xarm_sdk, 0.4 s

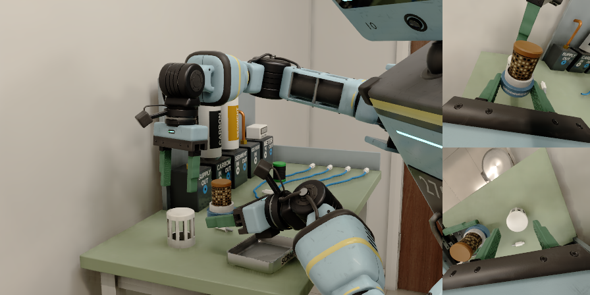R 560 -254 131, 7 6 -100, 65 -76 0, 66. L 481 -179 78, 67 -69 -28, -71 -70 1, 57. Base. Camera 624 784 412, -14 -97 -20, -99 15 -1
right.set_servo_cartesian([560.0, -254.1, 131.3, -179.9, -5.2, 40.3])
right.set_gripper_position(512)
left.set_servo_cartesian([480.7, -179.4, 78.3, 178.8, -73.8, -44.4])
left.set_gripper_position(437)
base.move(0.0, 0.0, 0.0)

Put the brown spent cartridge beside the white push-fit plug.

right.set_servo_cartesian([520.1, -224.9, 183.0, -180.0, -16.3, 40.3])
right.set_gripper_position(481)
left.set_servo_cartesian([480.4, -179.1, 78.4, 178.9, -73.9, -44.4])
left.set_gripper_position(360)
base.move(0.1, 0.0, 0.0)
